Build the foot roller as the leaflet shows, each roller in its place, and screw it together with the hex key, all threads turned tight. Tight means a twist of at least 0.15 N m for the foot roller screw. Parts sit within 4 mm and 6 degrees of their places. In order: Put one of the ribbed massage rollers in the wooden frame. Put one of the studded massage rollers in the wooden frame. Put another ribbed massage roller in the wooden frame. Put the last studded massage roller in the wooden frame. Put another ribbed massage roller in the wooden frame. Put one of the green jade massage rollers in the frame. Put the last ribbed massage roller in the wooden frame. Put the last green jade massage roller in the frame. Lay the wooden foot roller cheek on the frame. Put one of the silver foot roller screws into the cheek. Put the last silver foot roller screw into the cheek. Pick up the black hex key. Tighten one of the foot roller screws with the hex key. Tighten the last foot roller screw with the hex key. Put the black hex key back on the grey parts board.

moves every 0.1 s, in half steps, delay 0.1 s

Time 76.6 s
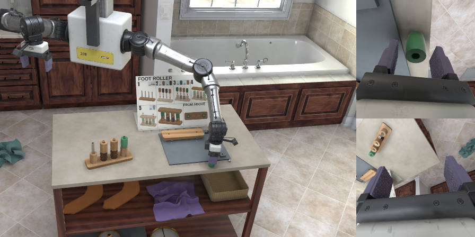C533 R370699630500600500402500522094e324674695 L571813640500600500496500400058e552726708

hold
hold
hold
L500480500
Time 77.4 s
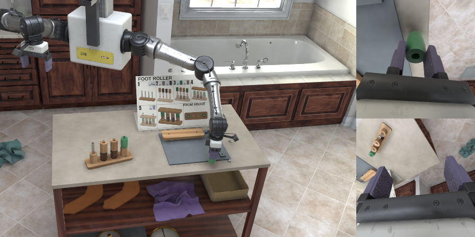C533 R370699630500600500402500522094e324674695 L571802640500600500496500400034e556720713

L419436493
L386462491
L375478490
L370486488
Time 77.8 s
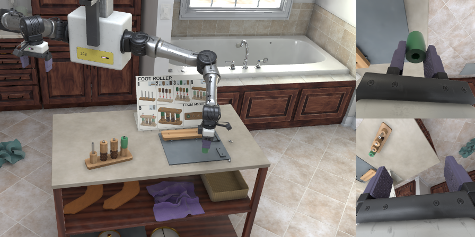C533 R370699630500600500402500522094e324674695 L553790639500600500497500400034e557718716

L370486488
L370486488
L370486490e481504456
L370486490
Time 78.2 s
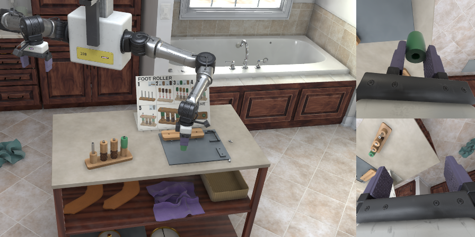C533 R370699630500600500402500522094e324674695 L526787636500600500497500400034e554719709

L372486489
L372488489
L370486490
L372486489
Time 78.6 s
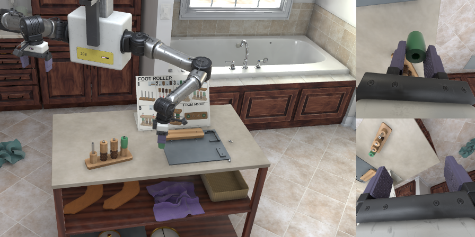C533 R370699630500600500402500522094e324674695 L500784634500600500497500400034e546721696

L370484490e442504426
L372486489
L372484489
L372486489
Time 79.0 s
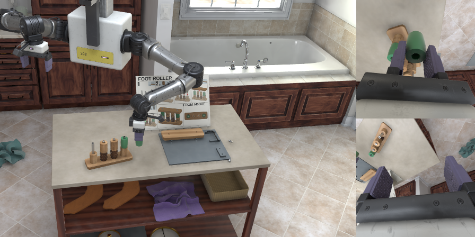C533 R370699630500600500402500522094e324674695 L473782632500600500497500400034e533723681

L372486489
L372486489
L372484489e400500437
L379486490e402494445
